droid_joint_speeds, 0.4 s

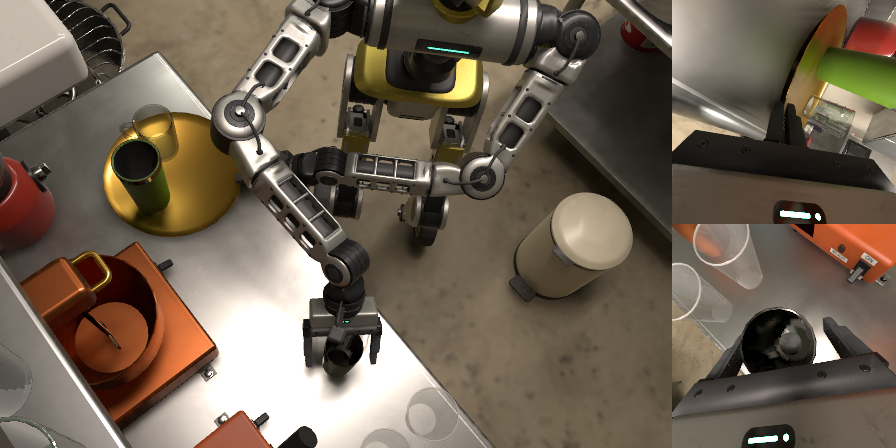R joints 92 28 -99 77 -112 57 49, 643 -127 114, 57 9 -82, 15 -99 0, 103. L joints 54 -19 -94 71 -128 28 95, 278 -359 18, 0 -85 -52, 1 -52 85, 4. Torso joints 427. Camera 852 -208 1277, -37 4 -93, -10 99 8

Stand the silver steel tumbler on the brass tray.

[0.00, -0.01, 0.00, -0.01, 0.00, 0.00, 0.00, 0.43, 0.00, 0.00, 0.00, 0.00, 0.00, 0.00, 0.00, 0.95, 0.000]
